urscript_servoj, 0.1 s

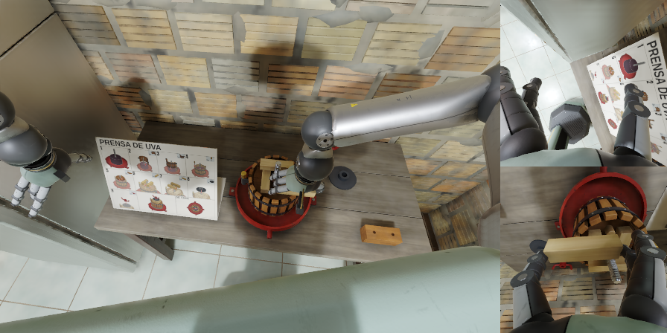R joints 84 42 -111 124 -73 -32 96, 430 -202 236, 24 -7 -97, 27 96 0, 109, tips 0 -65 146, 23 78 145, 0 62 147, -23 78 145. L joints 111 63 -126 115 -75 -24 -79, 504 437 333, 26 33 -91, 77 -64 -1, 126, tips 0 76 145, 23 -102 129, 0 -74 146, -23 -101 130. Torso joints 916. Base. Camera 124 -10 869, 54 -8 -84, -15 -99 0
servoj([1.4739, 0.7402, -1.9428, 2.1729, -1.2705, -0.5608, 1.6820]) # right
rq_move(34) # right
set_thumb([0.000, -0.065, 0.146]) # right
set_index([0.023, 0.078, 0.145]) # right
set_middle([0.000, 0.062, 0.147]) # right
set_ring([-0.023, 0.078, 0.145]) # right
servoj([1.9331, 1.1011, -2.2048, 2.0126, -1.3078, -0.4130, -1.3799]) # left
rq_move(0) # left
set_thumb([0.000, 0.076, 0.145]) # left
set_index([0.023, -0.102, 0.129]) # left
set_middle([0.000, -0.074, 0.146]) # left
set_ring([-0.023, -0.101, 0.130]) # left
set_torso([0.916])
set_base([0.000, 0.000, 0.0000])

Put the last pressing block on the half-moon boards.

servoj([1.5201, 0.5888, -1.9785, 2.0677, -1.2448, -0.4955, 1.7243]) # right
rq_move(64) # right
set_thumb([0.000, -0.034, 0.147]) # right
set_index([0.023, 0.077, 0.145]) # right
set_middle([0.000, 0.015, 0.144]) # right
servoj([1.9356, 1.1013, -2.2037, 2.0150, -1.3108, -0.4113, -1.3781]) # left
set_middle([0.000, -0.074, 0.147]) # left
set_ring([-0.023, -0.102, 0.129]) # left
set_torso([0.915])
set_base([0.000, 0.000, 0.0003])
